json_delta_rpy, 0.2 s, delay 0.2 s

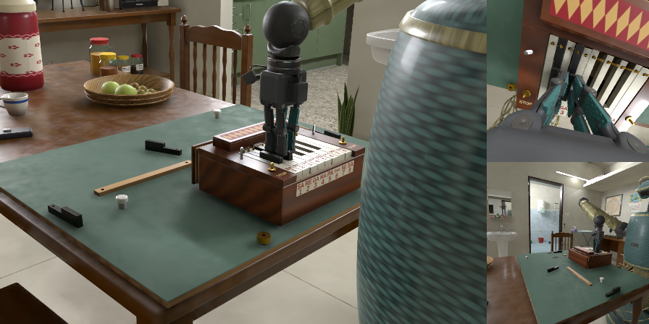R 504 -133 138, -1 0 -100, 0 -100 0, 11. Base. Camera -169 682 508, 64 -68 -36, -72 -70 3

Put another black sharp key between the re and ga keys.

{"arm": {"position": {"x": 0.4, "y": 0.3, "z": -3.3}, "grip": 0.06}}
